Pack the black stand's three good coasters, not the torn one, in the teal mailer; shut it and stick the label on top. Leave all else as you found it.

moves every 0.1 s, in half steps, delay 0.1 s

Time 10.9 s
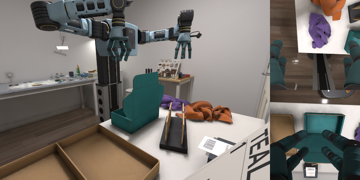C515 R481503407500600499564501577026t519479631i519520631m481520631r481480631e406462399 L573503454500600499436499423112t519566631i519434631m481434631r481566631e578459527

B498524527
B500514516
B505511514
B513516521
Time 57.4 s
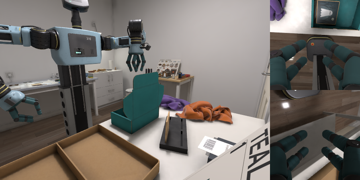C515 R384565386545582536564443551026t519479631i519521631m481521631r481479631e311472404 L500519437500600500435500424030t519523631i519477631m481477631r481523631e507473513

R498550502e502552498 L500550502e498550498
R500544502e498552502 L500546502e498550498
R500532502e496546504 L500534504e498542496
hold
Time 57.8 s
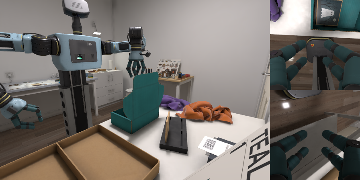C515 R384573386545582536564443551026t519479631i519521631m481521631r481479631e311481404 L500528437500600500435500424030t519523631i519477631m481477631r481523631e507481513

hold
hold
hold
hold
L498500500498502500500
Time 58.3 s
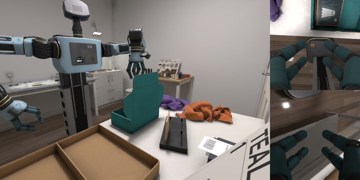C515 R384575386545582536564443551026t519479631i519521631m481521631r481479631e310484405 L500529437500600500435500424030t519523631i519477631m481477631r481523631e507485513

L491498495494506505500
L482496484489512509500e500498502
L468494469479520514500e500494502
L457488452468530520500e500488502
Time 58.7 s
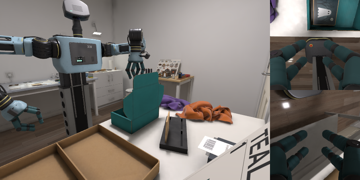C515 R384575386545582536564443551026t519479631i519521631m481521631r481479631e310484405 L499529435497600497432496426030t519523631i519477631m481477631r481523631e507485513

L443480438457538527500e500486504
L431464423445542530500e501486506
L422448412433546532500e501484508
L419424402421546531500e501480508
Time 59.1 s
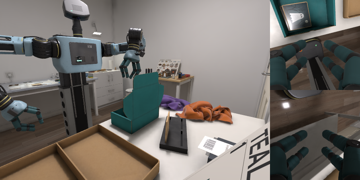C515 R384575386545582536564443551026t519479631i519521631m481521631r481479631e311484405 L489525424480595476421470446030t519523631i519477631m481477631r481523631e506482513

Re500504502 L422400396409542530500e501478510
L436374392396532526500e501476512
L458350392388520520500e500472514
L489328397381502511500e500472516
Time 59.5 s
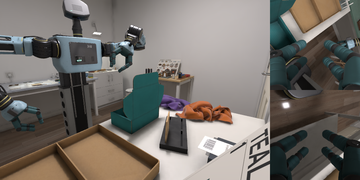C515 R384575386545582536564443551026t519479631i519521631m481521631r481479631e311484405 L476509405458569442420441488030t519523631i519477631m481477631r481523631e506479513

L528318408380482503500e500472516
L572314424384458493500e500474516
L619324447394434486500
L658342473409414476500e498474514
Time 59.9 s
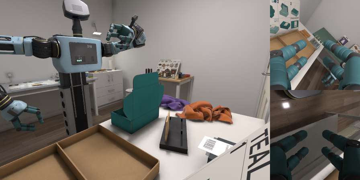C515 R384575386545582536564443551026t519479631i519521631m481521631r481479631e310484405 L481479389465520408420444519030t519523631i519477631m481477631r481523631e506473516

L656376493430402463500e492472503
L606426496456400447500e483474474
L541476489485404435500e474482445
L525508485507406471500e467496423
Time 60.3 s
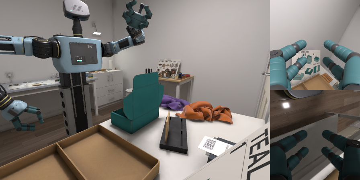C515 R384575386545582536564443551026t519479631i519521631m481521631r481479631e310484405 L503459386513484402406466493030t519523631i519477631m481477631r481523631e505468517

L559534489511412543500e464510411
L597562499502418612500
L602596513492422650500
L575626522490428662500
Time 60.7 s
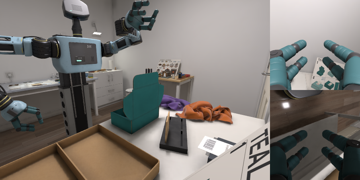C515 R384575386545582536564443551026t519479631i519521631m481521631r481479631e310484405 L515464384559498419430448451030t519523631i519477631m481477631r481523631e500469505

L533642529493432656500
L493642529500440645500e468530445
L465632530508448628500e469524453
L451614534514456609500e474520465
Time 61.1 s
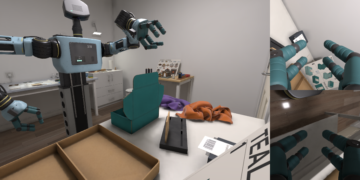C515 R384575386545582536564443551026t519479631i519521631m481521631r481479631e310484405 L521488388563551442513419442030t519523631i519477631m481477631r481523631e496475495

L454594539520464586500
L467572546523472562500
L481552542522480540500
L491530531519488522500
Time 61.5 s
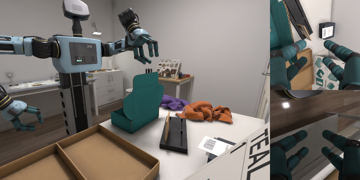C515 R384575386545582536564443551026t519479631i519521631m481521631r481479631e310484405 L514504394542581460558442443030t519523631i519477631m481477631r481523631e493479491

L496514519511494511500
hold
hold
hold
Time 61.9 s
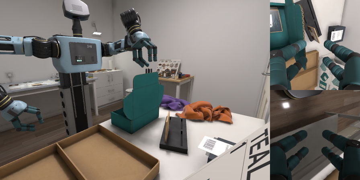C515 R384575386545582536564443551026t519479631i519521631m481521631r481479631e310484405 L513507397537587466564450442030t519523631i519477631m481477631r481523631e492479490

hold
R502498502
R510498497495496494500 L500498504
R525496489491492489500
R544492481482486482500
R567486470475482473500
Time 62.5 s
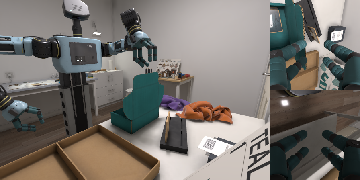C515 R386575385547581535560442555026t519479631i519521631m481521631r481479631e311485405 L513507397537587466564450442030t519523631i519477631m481477631r481523631e492479489

R588480460466476464500
R607472452457470456500e536514460 Le498500500
R627464446448468451500e543516453
R647454444438466446500e549520450
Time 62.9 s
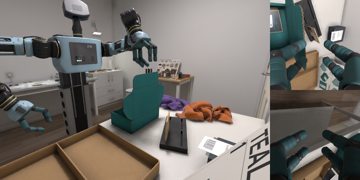C515 R401571378558577527540444573026t519479631i519521631m481521631r481479631e314487400 L513507397537587466564450442030t519523631i519477631m481477631r481523631e492479489

R664442440429466441500e557524447
R676430438419466439500e565528447
R684416439411470437500e575530448
R691404441403476440500e581536451
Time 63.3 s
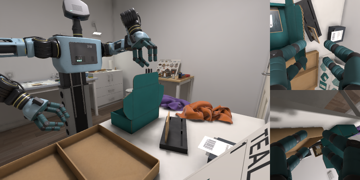C515 R428562368577563514508469595026t519479631i519521631m481521631r481479631e323491392 L513507397537587466564450442030t519523631i519477631m481477631r481523631e492479490

R691394445397484443500e589536452
R688388451394494449500e598542457
R680384456393504457500e606542462
R669384463394514467500e611544470
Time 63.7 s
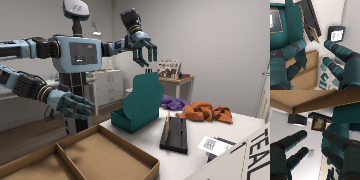C515 R459546358592538494496525597026t519479631i519521631m481521631r481479631e338496383 L513507397537587466564450442030t519523631i519477631m481477631r481523631e492479490

R656392469399522481500e616550479
R640404479405530494500e621550489
R623424488413534512500e625550498
R609444502421536529500e628548508
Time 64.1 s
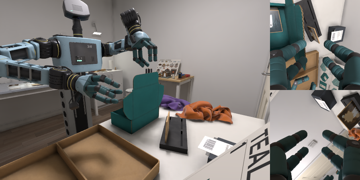C515 R485528352594517469510572569026t519479631i519521631m481521631r481479631e356503379 L513507397537587466564450442030t519523631i519477631m481477631r481523631e492479490

R595468518435534545500e629550520
R573514522491536547500e625560535
R535570504576546530500e601568543
R491604477629556518500e575562544
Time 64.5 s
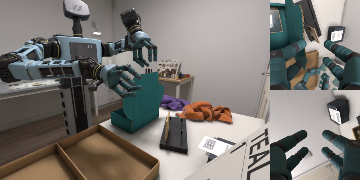C515 R499525352581525447503588547026t519479631i519521631m481521631r481479631e376511381 L513507397537587466564450442030t519523631i519477631m481477631r481523631e492479490

R456610469641550523500e558544536
R443594492636528531500e549522527
R447570534628498530500e545510521
R460538575623474517500e544504519
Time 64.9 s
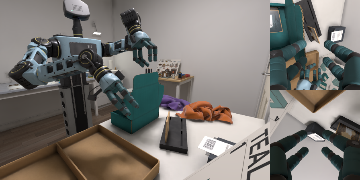C515 R493543348562571466513533593026t519479631i519521631m481521631r481479631e386519387 L513507397537587466564450442030t519523631i519477631m481477631r481523631e492479490

R473502602617458499500e542502519
R478466609605446484500e540498518
R480440589570436474500e535486508
R481430550523432471500
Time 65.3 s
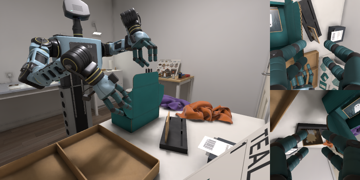C515 R488544364561574528490472595025t519479631i519520631m481521631r481479631e391520390 L513507397537587466564450442030t519523631i519477631m481477631r481523631e492479490

R483434512481436474500
R487446489458446481500
R488458481452456487500
R488466481457466491500
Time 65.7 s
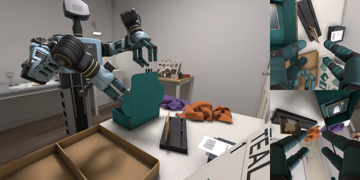C515 R486534367558568544455482587026t519479631i519521631m481521631r481479631e395515389 L513507397537587466564450442030t519523631i519477631m481477631r481523631e492479490

R490474485467474494500
R493482491477482496500
R496488496
hold
